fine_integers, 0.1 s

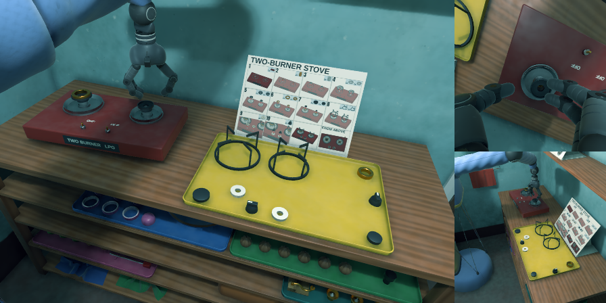R 830 -28 176, 1 0 -100, -45 89 0, 56, tips 0 -40 165, 15 39 166, -15 39 166. Base. Camera 13 -562 677, 75 23 -61, 33 -94 5
82973,-2803,17592,-7318,30456,4,5648,0,-3998,16538,1517,3930,16633,-1517,3869,16632,0,0,0

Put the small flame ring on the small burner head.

83571,-9272,17497,-7984,30350,-62,5639,0,-3919,16532,1517,3873,16590,-1517,3879,16616,1,-2,1
